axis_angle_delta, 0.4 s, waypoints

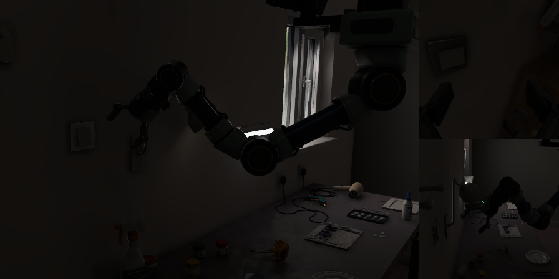R 583 358 1262, 69 15 -71, -69 -15 -70, 96. Base. Camera -285 1140 1423, 58 -80 -15, -81 -59 3

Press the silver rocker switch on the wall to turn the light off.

done
